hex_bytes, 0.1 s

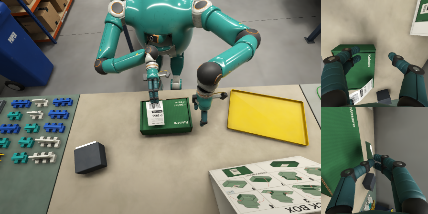R -79 615 349, 5 31 -95, 2 -95 -31, 0, tips 0 -8 145, 12 5 147, -12 5 147. L 118 615 270, 1 99 -14, 3 -14 -99, 65, tips 0 42 145, 12 -41 147, -12 -40 147. Base. Camera 785, -8 89 45, 100 9 0

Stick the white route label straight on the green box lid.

86679C809800800800FFF8008008008008008008008008008008008008008008007A6800800800800800800800800800800800800
